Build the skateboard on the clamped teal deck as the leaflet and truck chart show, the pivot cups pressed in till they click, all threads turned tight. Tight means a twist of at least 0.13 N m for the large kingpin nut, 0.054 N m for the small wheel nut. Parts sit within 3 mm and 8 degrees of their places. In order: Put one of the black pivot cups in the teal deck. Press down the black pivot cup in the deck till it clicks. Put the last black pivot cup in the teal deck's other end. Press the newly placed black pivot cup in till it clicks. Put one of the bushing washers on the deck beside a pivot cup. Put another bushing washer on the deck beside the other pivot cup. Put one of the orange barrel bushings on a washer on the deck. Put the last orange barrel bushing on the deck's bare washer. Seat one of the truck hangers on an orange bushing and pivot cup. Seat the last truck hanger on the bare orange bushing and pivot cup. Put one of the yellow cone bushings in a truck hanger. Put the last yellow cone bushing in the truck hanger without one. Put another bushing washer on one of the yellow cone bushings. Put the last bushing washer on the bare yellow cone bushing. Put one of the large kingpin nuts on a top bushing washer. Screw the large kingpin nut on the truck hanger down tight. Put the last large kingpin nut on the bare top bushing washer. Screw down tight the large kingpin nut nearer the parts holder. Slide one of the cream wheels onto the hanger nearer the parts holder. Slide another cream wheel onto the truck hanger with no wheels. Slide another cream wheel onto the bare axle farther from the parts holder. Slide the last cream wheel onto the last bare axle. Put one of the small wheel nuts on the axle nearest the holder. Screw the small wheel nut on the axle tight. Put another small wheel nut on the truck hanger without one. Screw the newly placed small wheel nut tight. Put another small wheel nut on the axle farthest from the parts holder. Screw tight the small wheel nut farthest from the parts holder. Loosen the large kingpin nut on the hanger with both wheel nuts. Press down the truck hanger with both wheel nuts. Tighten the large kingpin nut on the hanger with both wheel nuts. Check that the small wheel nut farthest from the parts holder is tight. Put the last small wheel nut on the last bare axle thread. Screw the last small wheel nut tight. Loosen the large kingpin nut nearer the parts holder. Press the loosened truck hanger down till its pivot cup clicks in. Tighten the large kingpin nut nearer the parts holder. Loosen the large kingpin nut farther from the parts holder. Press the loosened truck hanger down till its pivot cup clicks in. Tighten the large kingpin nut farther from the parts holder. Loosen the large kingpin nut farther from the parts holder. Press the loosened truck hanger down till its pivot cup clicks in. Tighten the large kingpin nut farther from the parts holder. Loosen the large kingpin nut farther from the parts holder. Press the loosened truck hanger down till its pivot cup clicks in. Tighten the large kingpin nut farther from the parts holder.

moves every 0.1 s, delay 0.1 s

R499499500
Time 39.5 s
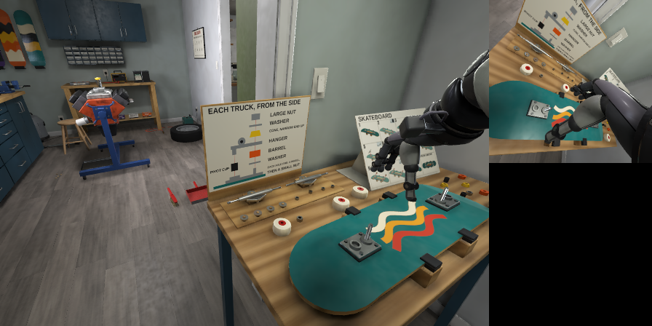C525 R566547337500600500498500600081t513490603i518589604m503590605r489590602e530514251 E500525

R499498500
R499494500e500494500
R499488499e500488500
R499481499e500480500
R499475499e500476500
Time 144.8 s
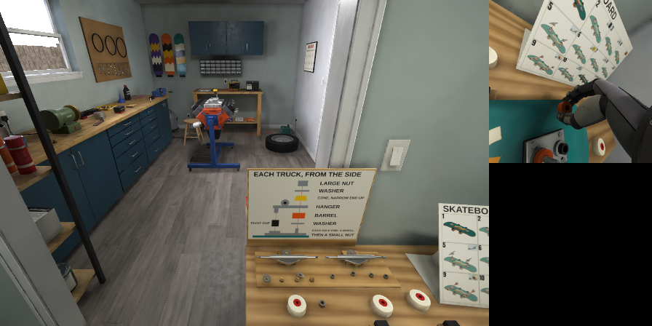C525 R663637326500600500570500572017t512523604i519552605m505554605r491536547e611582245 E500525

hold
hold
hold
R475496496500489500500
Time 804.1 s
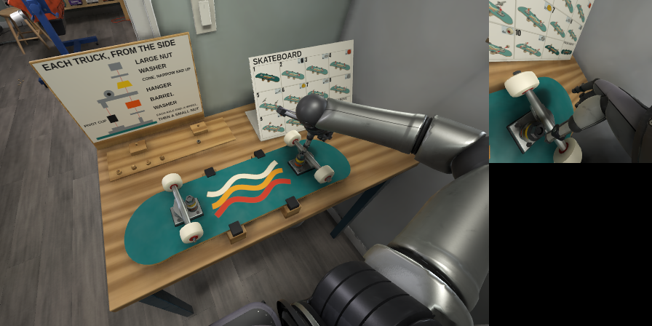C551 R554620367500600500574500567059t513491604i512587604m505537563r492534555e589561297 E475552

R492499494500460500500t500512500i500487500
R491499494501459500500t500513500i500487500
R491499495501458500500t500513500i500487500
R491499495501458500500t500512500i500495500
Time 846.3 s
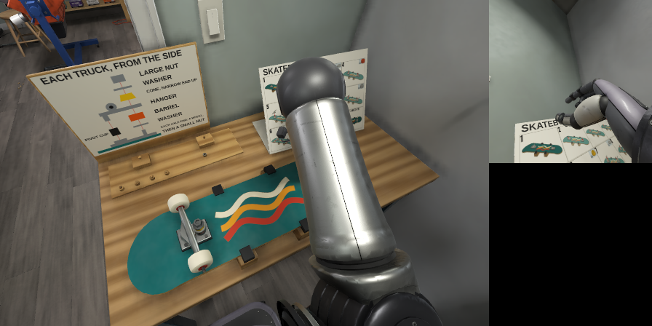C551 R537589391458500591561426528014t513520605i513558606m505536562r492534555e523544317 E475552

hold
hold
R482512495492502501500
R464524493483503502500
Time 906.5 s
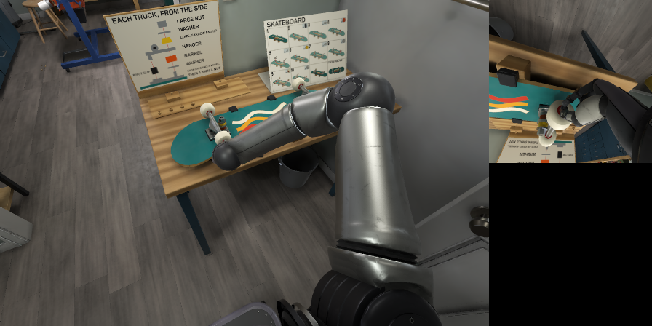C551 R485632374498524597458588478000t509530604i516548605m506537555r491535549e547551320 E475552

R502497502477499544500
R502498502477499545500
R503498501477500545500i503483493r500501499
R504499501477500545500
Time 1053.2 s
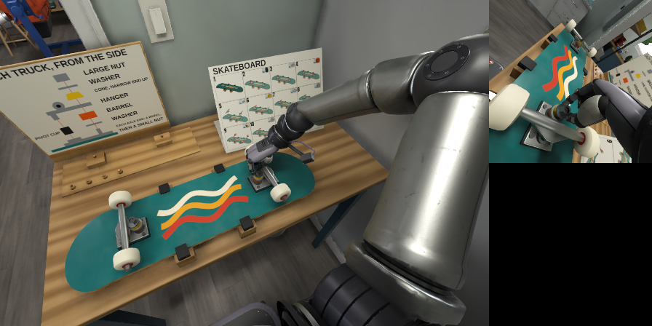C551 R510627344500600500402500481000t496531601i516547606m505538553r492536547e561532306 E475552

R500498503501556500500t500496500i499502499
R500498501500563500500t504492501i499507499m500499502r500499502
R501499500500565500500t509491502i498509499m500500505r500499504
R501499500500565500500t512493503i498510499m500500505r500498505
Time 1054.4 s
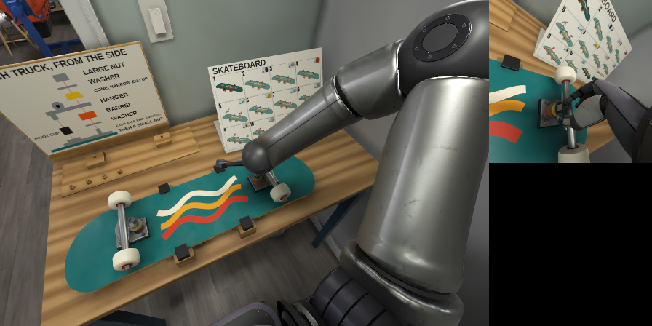C551 R511626345500600500533501595015t512520604i513559605m506537562r492534555e550525303 E475552

R500500498500565500500
R498500498500565500500
R498500498500565500500
R498499498499561500500
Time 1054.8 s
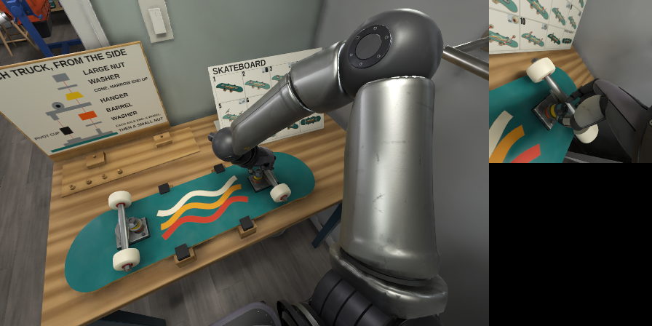C551 R511626345499600500588500547015t513520604i513559605m506537562r492534555e538528308 E475552

R499499497499543500500
R499499498499523500500
hold
hold
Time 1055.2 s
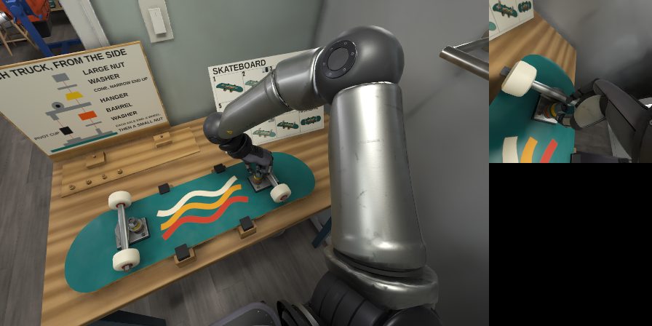C551 R511626344499600499600501502015t513520604i513559605m506537562r492534555e533533312 E475552

hold
R500501499t500503500i500497500
R500501499500498500500t500504500i500496500
R500501499
R500500499501498500500t500504500i500496500
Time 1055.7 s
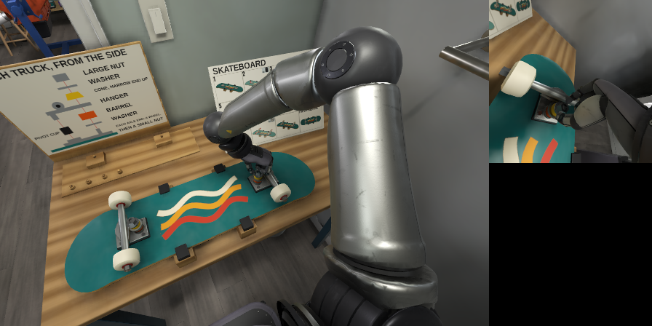C551 R511627344499600499600501501012t513522604i513557605m506537562r492534555e533533312 E475552

R500500499501498500500i500496500
R500499499500495500500t500501500
R500499499500482500500t500498500i500496500
R500499500500467500500t500504499i500497499
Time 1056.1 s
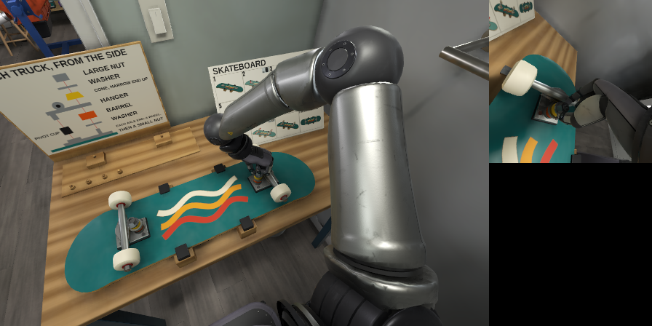C551 R511627344499600500600501504008t513524604i513553605m506537562r492534555e533533312 E475552

R500499499500453500500t501511497i502491497m500500498r500500498
R499499499500446500500t502517495i503486494m500500497
R499499499500444500500t501517495r500500497
R499499499501443500500i502486495m500500497
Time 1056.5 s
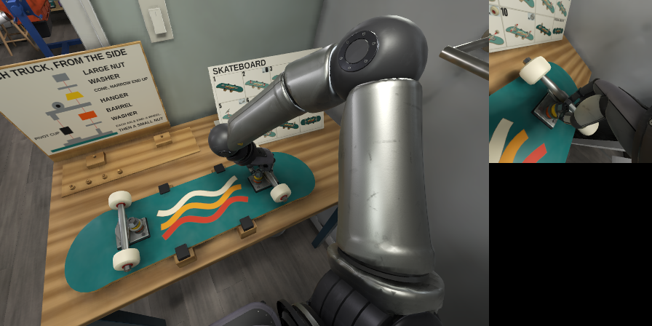C551 R511627345499600499588501548006t513525604i514550605m506537560r492534554e537529309 E475552

R499499499501443500500m500500497r500500498
R499499499500443500500r500500498
R499499499500443500500m500500497r500500498
R499499499500443500500
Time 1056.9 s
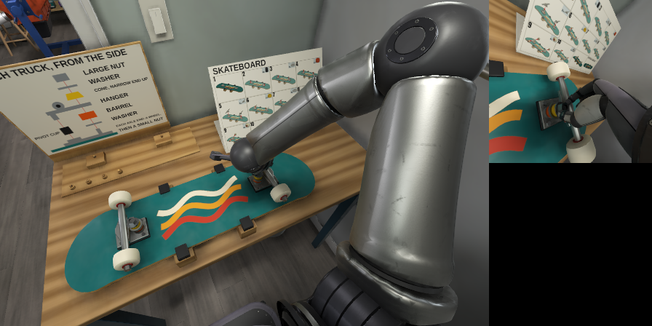C551 R511627345500600500540500592005t513526604i513550605m506537557r492534551e547526305 E475552

R499499498500442500500m500500498r500500498
R499499498500442500500m500500498r500501498
R499499498500442500500
R499499499501443500500
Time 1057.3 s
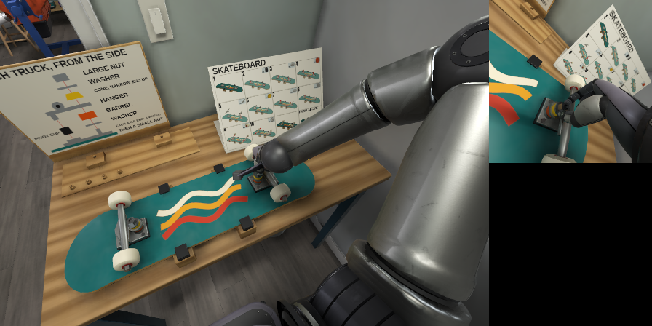C551 R511627345500600499475501597005t513527604i513551605m506537555r492534549e560525300 E475552

R500499499501443500500t501514495m500501499r500501499
R500499499500443500500
R500499498500443500500
R499499498499443500500e495511514
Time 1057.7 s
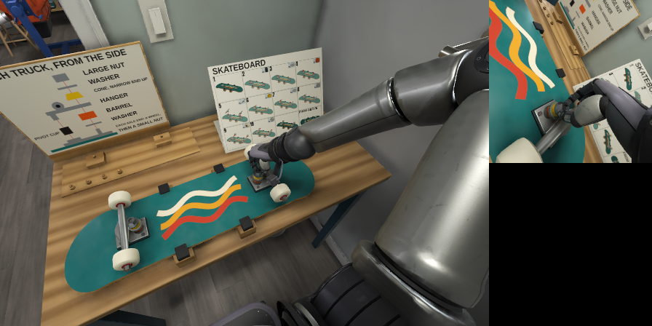C551 R510627345500600501421500561005t513527604i513551605m506538553r492535548e564526299 E475552

R499499498499443500500
R500499498499445500500
R500499498500461500500
R500499498500479500500
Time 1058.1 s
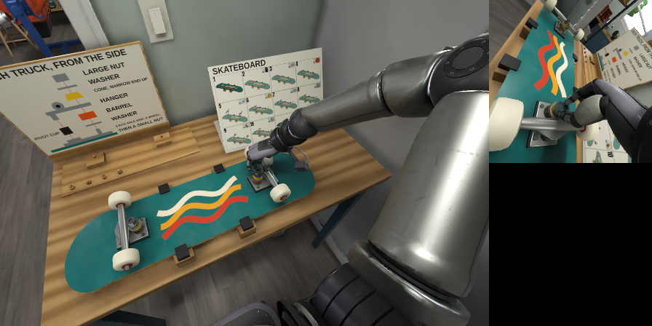C551 R510627345500600500400500500005t513527604i513551605m506538553r492535548e562531304 E475552

hold
hold
hold
R500499498500498500500t501510497i502488496r500501499
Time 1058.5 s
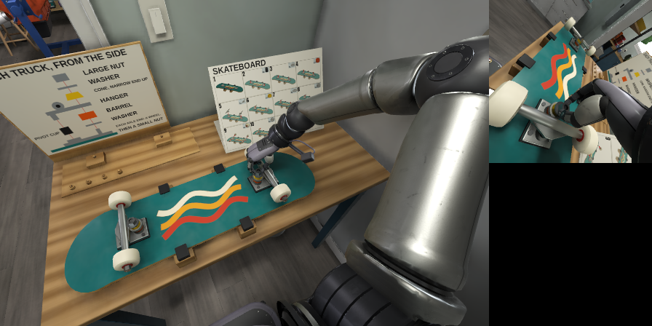C551 R511627345500600500402500481005t513527604i513551605m506538553r492535548e561533306 E475552

R500499498500500500500t500504499i500496499r500501500
R500498499500518500500t500499500i500501500r500499500
R499498499500540500500t500498500i500502500r500499501
R499498499500557500500t500497500i500503500
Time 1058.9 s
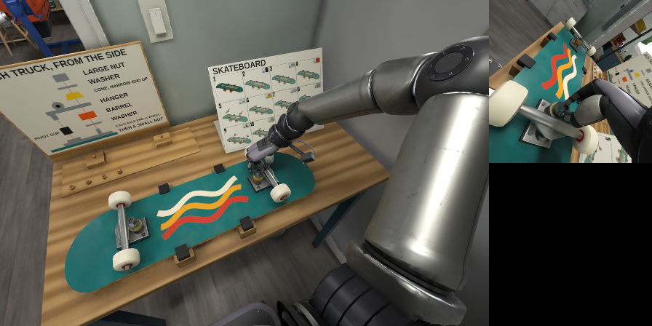C551 R511627345500600500401500484007t513526604i513552605m506538553r492536547e562532305 E475552

R500498499500564500500t501496500i500504500
R500499499500566500500t501497500
R501499499500567500500t501498500e499490490
R501500499500567499500t500499500i500502500m500499504r500499503
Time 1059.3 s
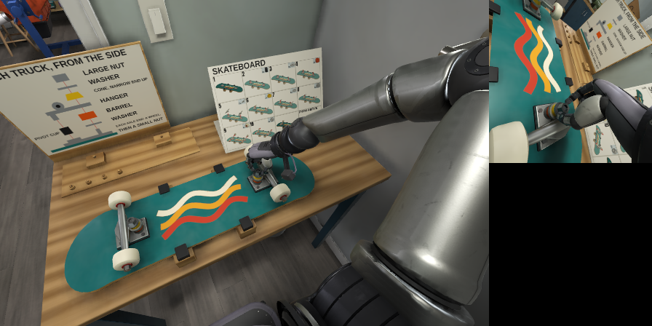C551 R510627345500600500413500550013t513522604i513556605m506538553r492535548e564527299 E475552

R502500499500566499500m500499506r500499505e487498506
R501500499500566499500m500498506
R501499499500566499500t500499500m499500505r500500504
R501499499500566499500m499500504r500500503
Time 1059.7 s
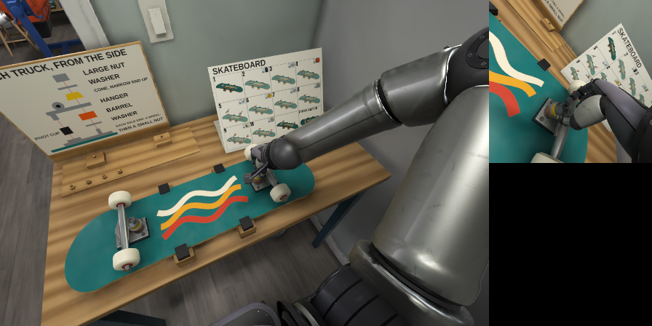C551 R511627345500600499473501596014t513521604i513558605m506536558r492534552e560525300 E475552

R500499499501566499500m500500502e454502517
R499500498501566499500m500500502
R499500498500566499500
R499500498500566500500
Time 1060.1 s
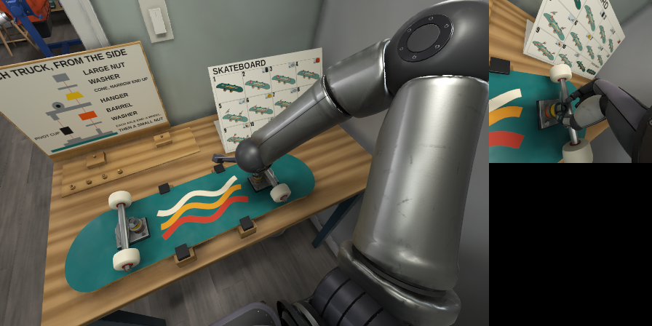C551 R511626345500600500547500588014t513520604i513558605m505536562r492534555e546525305 E475552

R499499498500566500500
R499499497500566500500
R499499497499566500500
R499500498499566500500
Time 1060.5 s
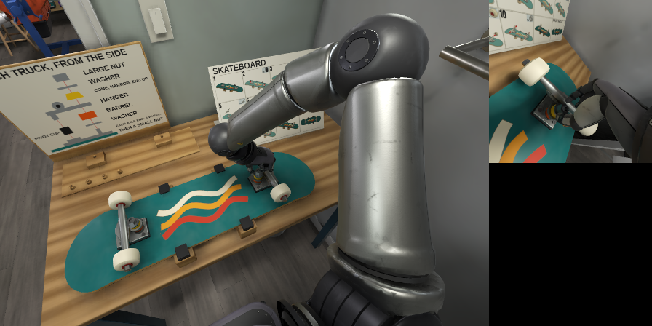C551 R511626345499600500595500531015t513520604i513558605m505536562r492534555e535530310 E475552

R498500498499566500500
R498500498500566500500
R498499498500562500500
R499499499500544500500
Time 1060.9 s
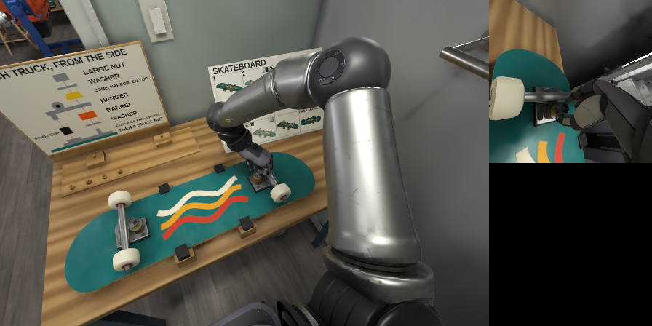C551 R511627344499600500590501456015t513520604i513558605m505536562r492534555e533537315 E475552

R500499499499524500500
hold
R499499499500502500500
hold
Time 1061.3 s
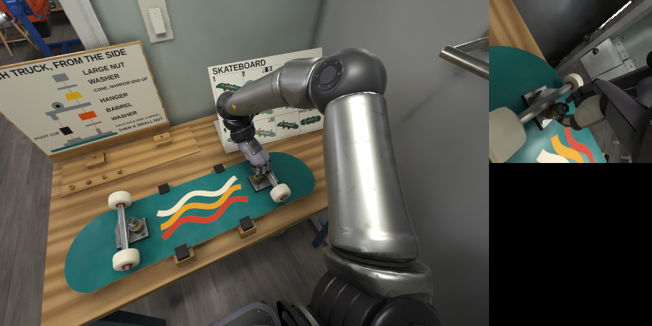C551 R511626344500600500566500425015t513520604i513558605m505536562r492534555e534541317 E475552

hold
R500500499500499500500t500504500i500495500
R499500498500498500500
Ri500495500
R499499498500498500500t499503500i500495500
